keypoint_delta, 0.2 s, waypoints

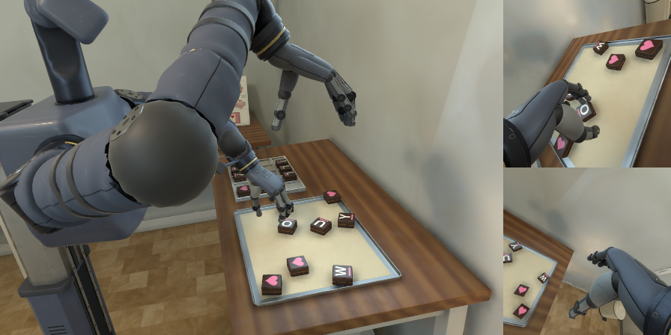R 82 193 607, 0 100 0, 100 0 5, 96, tips 15 -12 123, 21 106 124, 4 106 125, -13 107 122, -28 104 102. L -3 532 866, 0 100 0, -89 0 45, 53, tips 15 -13 124, 24 -81 125, 6 -81 125, -10 -40 66, -21 -39 60. Camera 601, -4 41 91, 99 10 0

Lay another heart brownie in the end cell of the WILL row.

R500500499500500501500500501 L521501439499499483502499519t500500500i500500500m500500500r500500499l499500499
